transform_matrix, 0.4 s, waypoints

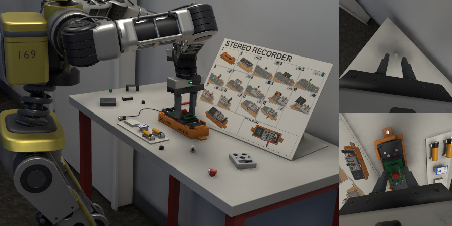R 421 34 56, 4 0 -100, -97 -24 -4, 43. L 585 487 44, 16 15 -97, 70 -72 0, 33. Base. Camera -180 -1461 615, 32 89 -33, 94 -33 4
right matrix: 0.240 -0.970 0.036 0.421 -0.971 -0.240 0.000 0.034 0.008 -0.035 -0.999 0.056; gripper: 0.043
left matrix: 0.700 0.696 0.163 0.585 0.678 -0.718 0.154 0.487 0.225 0.003 -0.974 0.044; gripper: 0.033
base: 0.000 0.000 0.000

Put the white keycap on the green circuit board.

right matrix: 0.240 -0.970 0.020 0.420 -0.971 -0.240 -0.001 0.034 0.006 -0.019 -1.000 0.051; gripper: 0.034
left matrix: 0.700 0.695 0.162 0.590 0.678 -0.719 0.154 0.489 0.223 0.002 -0.975 0.020
